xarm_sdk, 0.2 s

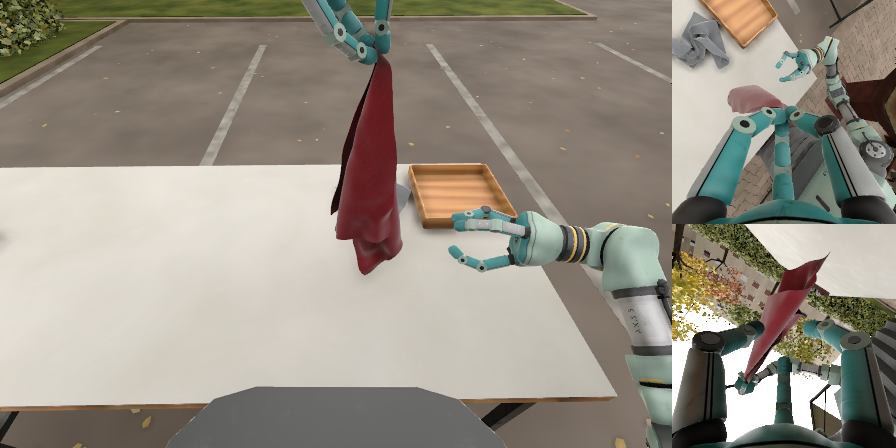R 487 -218 995, 25 96 -9, -97 25 0, 51, tips 0 -34 147, 29 17 147, -29 17 147. L 510 -42 1285, 1 -57 -82, -16 -81 57, 0, tips 0 9 148, 4 -2 146, -5 -6 148. Base. Head 0 45. Camera 107 -2 1397, 71 0 -71, 0 -100 0
right.set_servo_cartesian([487.1, -217.8, 994.8, -178.9, 84.7, -103.5])
right.set_gripper_position(306)
right.move_thumb(0.0, -33.8, 146.8)
right.move_index(29.0, 16.5, 146.8)
right.move_middle(-29.2, 16.7, 146.7)
left.set_servo_cartesian([509.9, -42.2, 1284.6, 145.3, -5.5, -7.4])
left.set_gripper_position(0)
left.move_thumb(0.0, 8.6, 148.4)
left.move_index(4.0, -2.4, 145.8)
left.move_middle(-5.4, -6.3, 148.3)
base.move(0.0, 0.0, 0.0)
head.move(0.1, 44.9)

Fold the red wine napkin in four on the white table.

right.set_servo_cartesian([487.0, -217.8, 994.9, -178.9, 84.7, -103.4])
right.set_gripper_position(309)
right.move_thumb(0.0, -34.0, 147.1)
right.move_index(29.3, 16.7, 146.9)
right.move_middle(-29.8, 16.9, 146.6)
left.set_servo_cartesian([509.8, -42.2, 1284.7, 145.3, -5.5, -7.4])
left.set_gripper_position(72)
left.move_thumb(0.0, -10.0, 138.2)
left.move_index(-12.9, 7.4, 133.6)
left.move_middle(15.4, 8.1, 133.2)
base.move(0.0, -0.1, 0.0)
head.move(0.2, 44.9)
